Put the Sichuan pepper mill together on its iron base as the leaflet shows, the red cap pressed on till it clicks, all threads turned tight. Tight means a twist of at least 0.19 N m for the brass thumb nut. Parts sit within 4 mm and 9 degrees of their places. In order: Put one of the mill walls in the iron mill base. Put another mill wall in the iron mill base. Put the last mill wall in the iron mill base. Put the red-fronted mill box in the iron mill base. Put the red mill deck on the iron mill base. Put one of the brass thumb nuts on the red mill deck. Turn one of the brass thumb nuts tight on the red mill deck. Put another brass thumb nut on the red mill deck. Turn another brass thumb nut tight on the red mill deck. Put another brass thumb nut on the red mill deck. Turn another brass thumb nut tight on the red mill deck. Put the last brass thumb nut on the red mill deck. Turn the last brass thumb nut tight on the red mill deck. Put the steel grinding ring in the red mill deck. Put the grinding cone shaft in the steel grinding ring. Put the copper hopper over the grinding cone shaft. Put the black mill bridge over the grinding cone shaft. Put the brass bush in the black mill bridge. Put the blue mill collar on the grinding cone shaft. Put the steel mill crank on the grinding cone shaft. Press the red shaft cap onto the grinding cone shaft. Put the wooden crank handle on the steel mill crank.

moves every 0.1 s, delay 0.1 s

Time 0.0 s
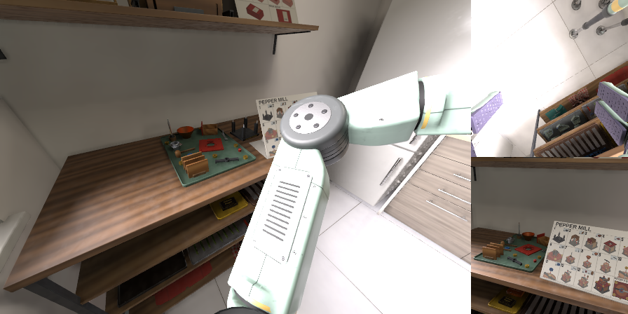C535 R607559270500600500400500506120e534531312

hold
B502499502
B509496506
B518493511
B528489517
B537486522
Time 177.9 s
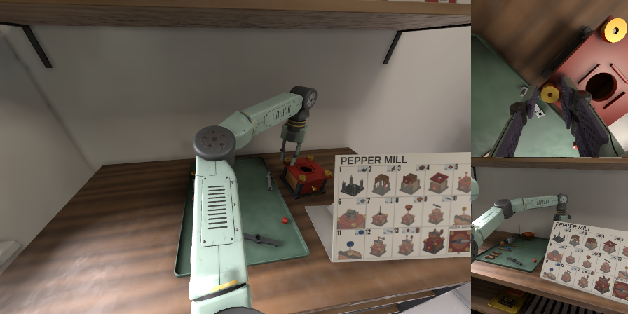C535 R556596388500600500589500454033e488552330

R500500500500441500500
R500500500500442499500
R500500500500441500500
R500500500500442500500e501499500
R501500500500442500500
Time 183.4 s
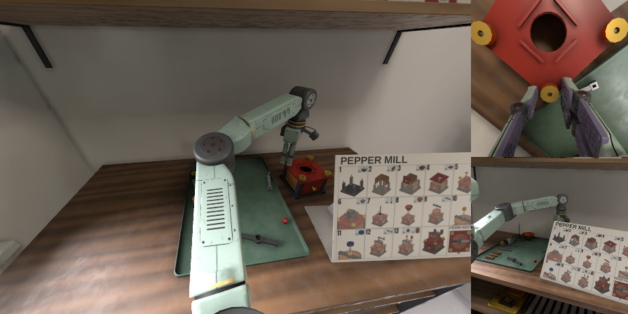C535 R556597388500600500455500411033e488557332

R500500500500442500500
R500500500500443500500
R500500500500443500500
R500499500500441500500
R500500499500442500500
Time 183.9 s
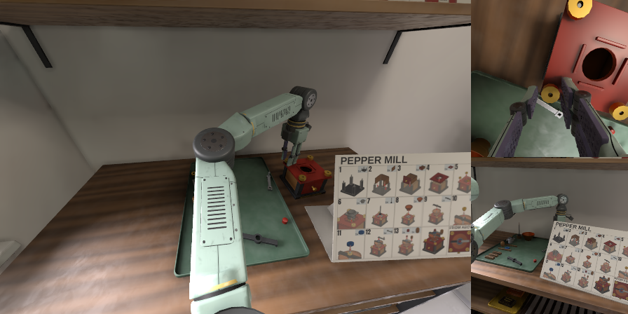C535 R556597388500600500558500419033e488553331

R500500500500441500500
R500500500500443500500
R500500500500443500500
R500500500500443500500
R500499500500443500500
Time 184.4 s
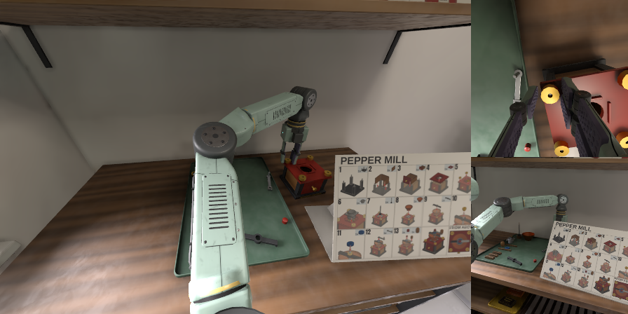C535 R556597388500600500599500515033e488549329

R500500500500442500500e500499500
R500500500500441500500
R500501500500441500500e500498499
R500499499500442500500e499503501
R500500499500443500500
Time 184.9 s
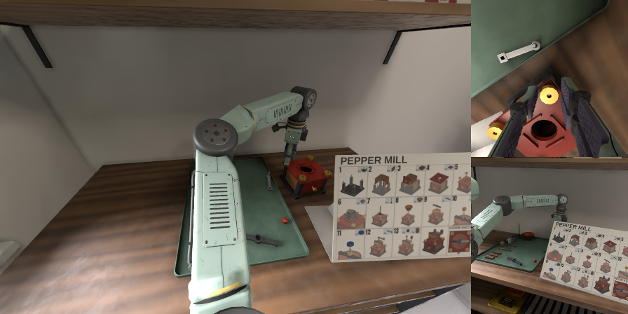C535 R556597388500600500532500595033e489547328

R500501500500446500485
R501499500500466500500
R500499500500490500500
R500500501500521500500
R500501500500546500500
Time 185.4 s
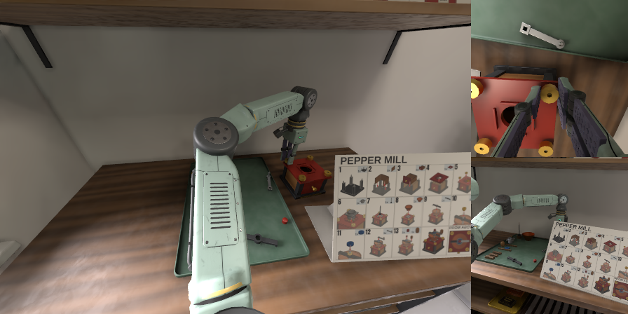C535 R556597387500600500476500597023e489546328

R500501500500557500500
R500500500500560500500
R500500500500559500500
R500500500500559500500
R500501500500559500500
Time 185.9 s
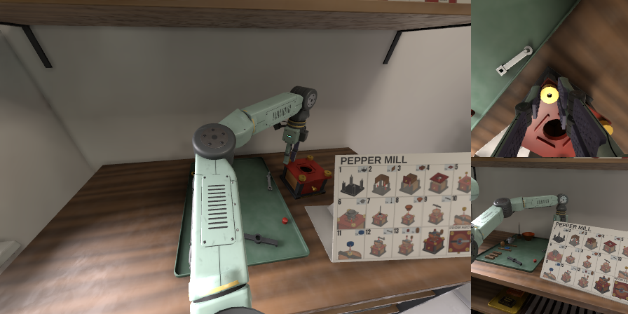C535 R556597387500600500573500568023e488550329

R500501500500559500500
R499501500500559500500
R499501500500559500500
R499501500500559500500
R499500500500559500500
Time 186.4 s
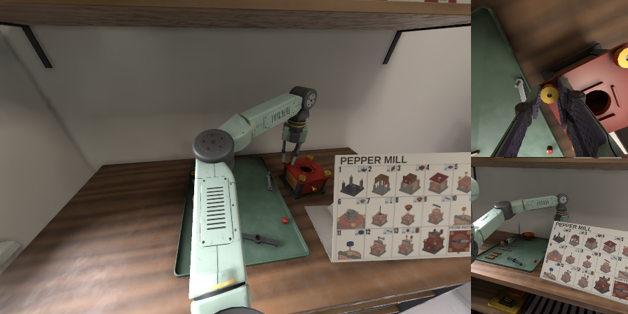C535 R556597388500600500594500466023e488554331

R499500500500560500500
R499501500500560500500
R499501500500558500500
R499501500500558500500
R499501500500558500500
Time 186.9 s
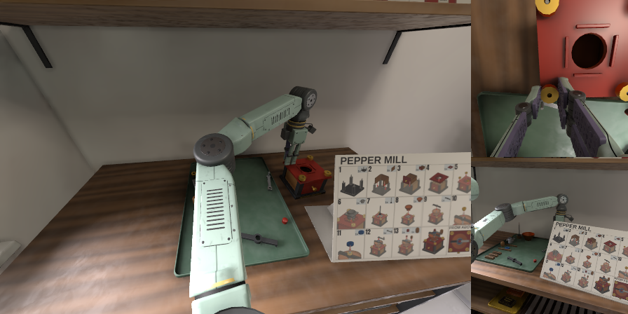C535 R556597387500600500510500401023e488558332

R499500500500558500500
R499500501500559500500
R499500501501559500500e499497499
R499501501501560500500
R499501501500560500500
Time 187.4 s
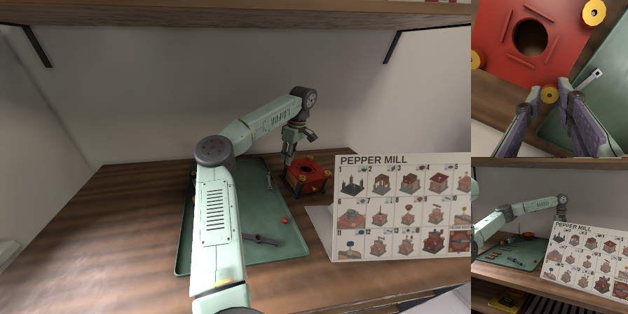C535 R556597387500600500416500445023e488559333

R499500501500559500500
R499500501500558500500
R499500501501559500500
R500500501501555500500
R500500501500535500500
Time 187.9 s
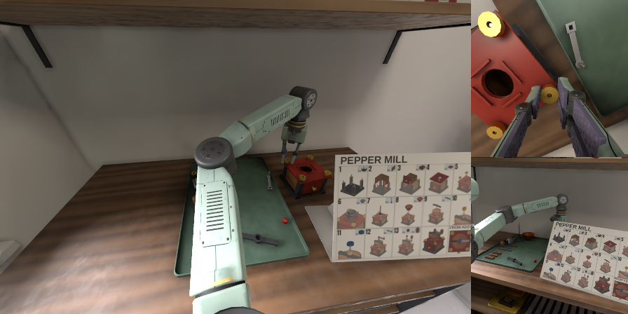C535 R556597387500600500414500550023e488561333

hold
hold
hold
R500500501500496500510
R500500501500490500500
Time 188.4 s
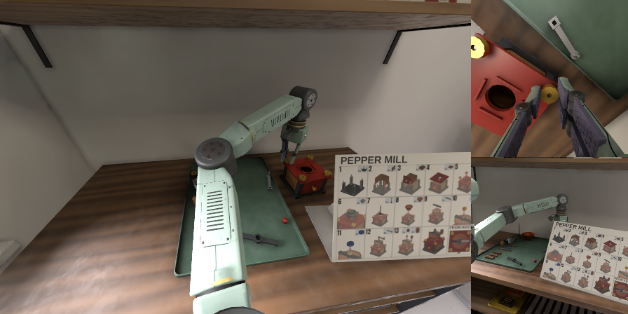C535 R556597387500600500425500567023e489561333

R500500500500471500500
R500500500500452500500
R500500500500443500500
R500500500500441500500
R500500500500441500500
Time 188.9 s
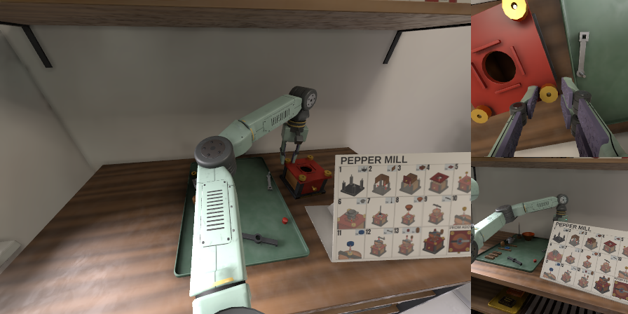C535 R556597387500600500400500499033e489560333

R500500500500442500500
R500500500500443500500
R500500500500443500500
R500500500500442500500
R500500500500442500500
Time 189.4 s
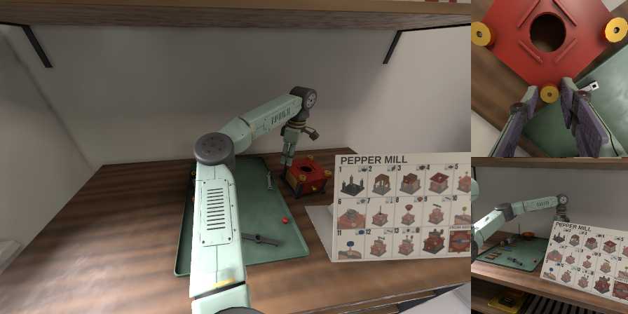C535 R556597388500600500454500411033e488557332

R500500500500442500500
R500500500500442500500
R500500500500441500500
R500500500500443500500
R500500500500443500500
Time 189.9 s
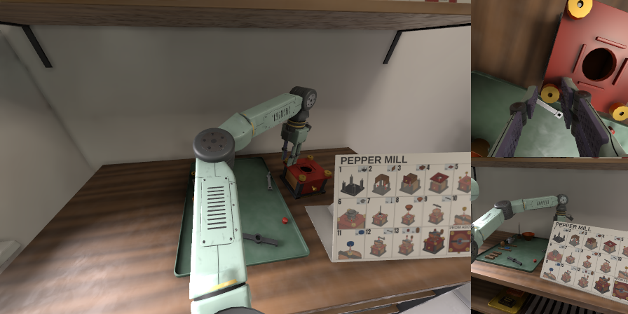C535 R556597388500600500558500419033e488553331

R500500500500441500500
R500499500500443500500
R500500500500442500500
R500500500500441500500
R500500500500442500500
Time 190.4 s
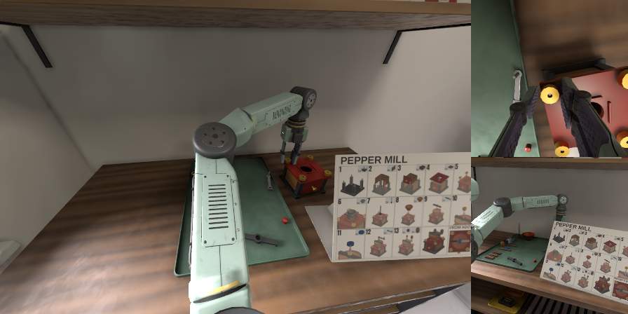C535 R556597388500600500599500514033e488549329

R500500500500442500500e501496499
R500499499500442500500e499502501
R500500499500443500500
R500500500500443500500e500500500
R500500500500442500500e500502501
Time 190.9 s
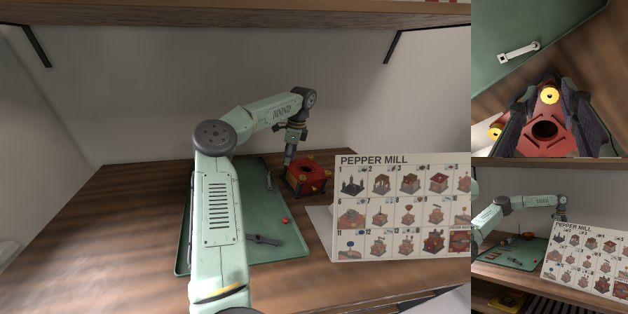C535 R556597387500600500533500594033e488547328

R500501500500445500485
R500500500500466500500
R500499500500491500500
R500500500500521500500
R500500501500546500500
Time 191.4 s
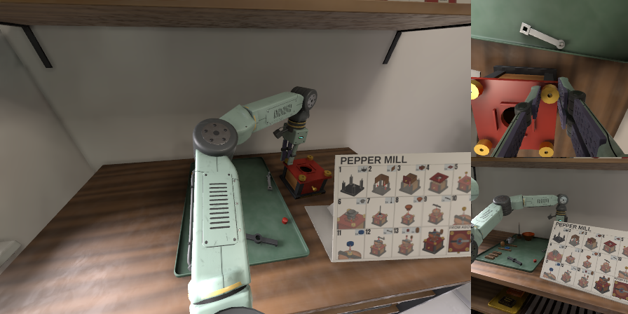C535 R556597387500600500476500597023e489547328

R500500501500557500500
R500500501500560500500
R500500501500558500500
R500500501500559500500
R500500500500559500500
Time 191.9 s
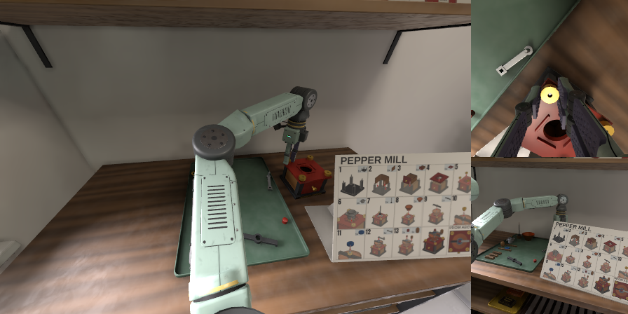C535 R556597387500600500573500568023e488551330

R500500500500559500500
R500500500500559500500
R500500500500558500500
R500500500500559500500
R500500500500560500500
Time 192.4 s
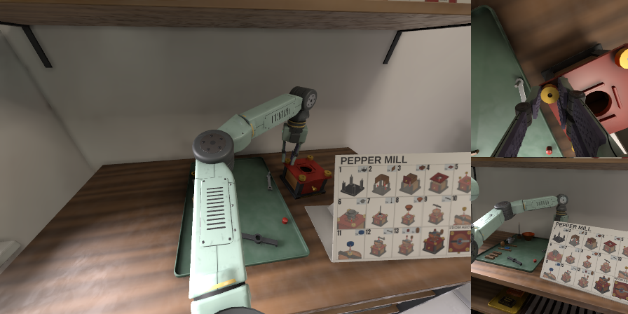C535 R556597387500600500594500466023e488555331

R500500500500559500500
R499500500500559500500
R499500500500560500500
R499500500500559500500
R499500500500558500500
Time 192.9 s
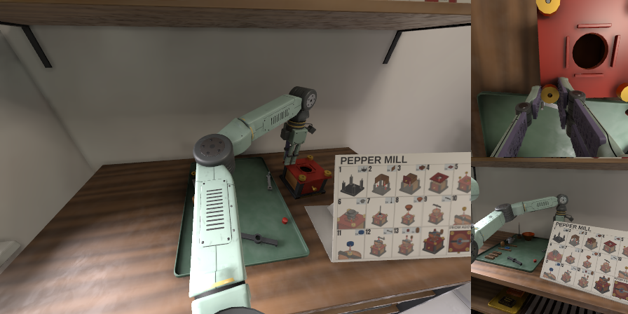C535 R556597388500600500510500401023e488558332

R499500500500558500500
R499500500500559500500e500499500
R499500500500558500500
R499500500501558500500
R499500500501559500500
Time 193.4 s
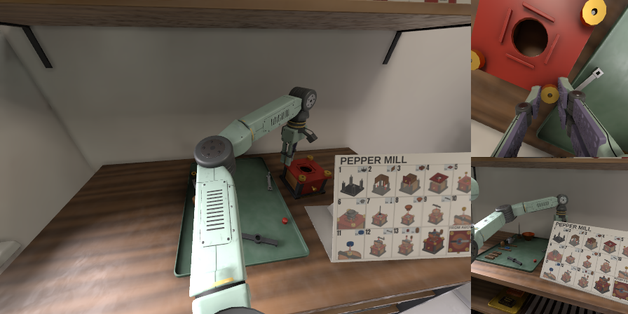C535 R556597387500600500416500446023e488559333

R499500501500559500500
R499500501500558500500
R499500501501558500500
R499500501501555500500
R499500501501535500500
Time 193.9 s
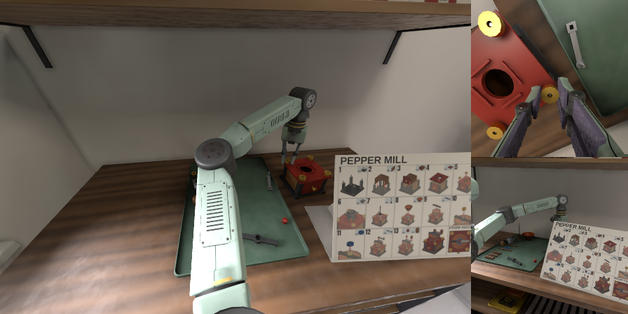C535 R556597387500600500414500551023e488562333

hold
R499500501500502500500
hold
hold
R500500500500500500500
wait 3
R499500501500496500510
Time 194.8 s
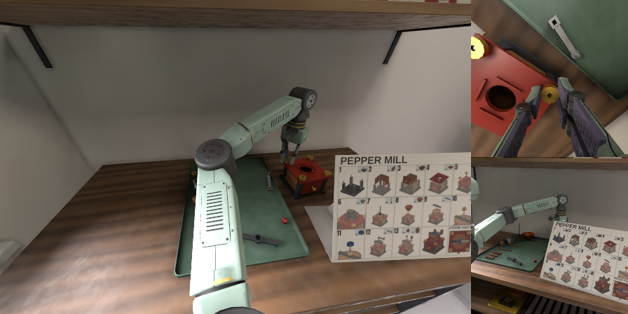C535 R556597387500600500426500568023e488562333

R499500501500489500500
R499500501500471500500e498487496
R500500500500453500500
R500499500500444500500
R501500500500443500500
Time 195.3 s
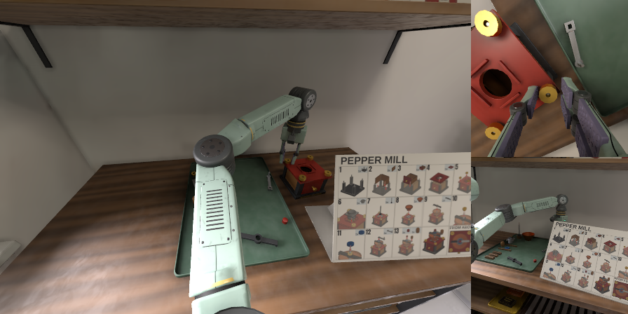C535 R556597388500600500405500532033e488558332

R500500501500443500500
R500500500500442500500
R500500500500443500500
R500500500500444500500
R500500500500444500500
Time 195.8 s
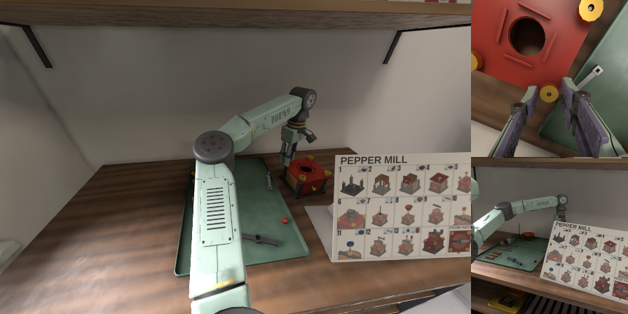C535 R556597388500600500427500432033e488555331

R500500500500444500500
R500500500500443500500
R500500500500443500500
R500499500500442500500
R500500500500443500500
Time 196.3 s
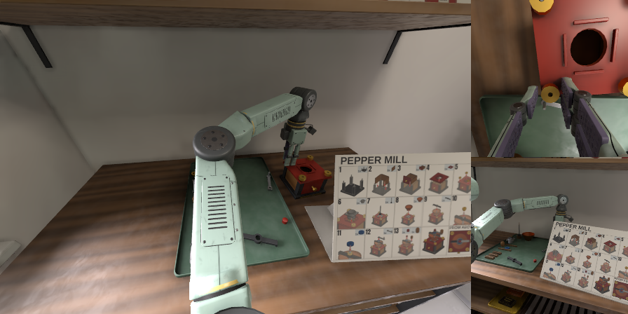C535 R556597388500600500525500403033e488552330

R500500500500443500500
R500500500500443500500
R500499499500443500500
R500500499500443500500e499497499
R500500500500444500500
